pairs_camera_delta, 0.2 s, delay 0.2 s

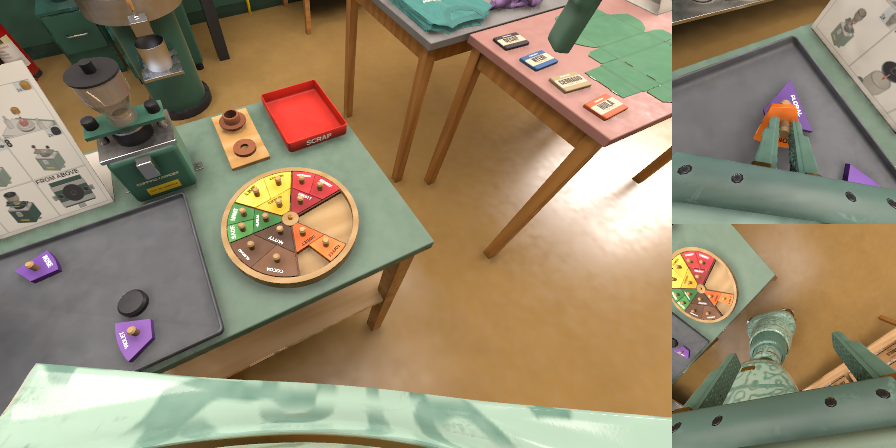R 220 -131 213, 0 53 85, 100 6 -4, 110. L -688 154 552, -64 22 74, 29 -82 50, 13. Base. Camera 1397, 0 -53 -85

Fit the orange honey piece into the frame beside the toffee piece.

R: position x=+0 y=+0 z=+0 | L: position x=+0 y=-9 z=-15 rotation rx=+0.0 ry=+0.1 rz=+0.0 grip=-13 | base forward=+0 left=+0 turn_left=+0.0
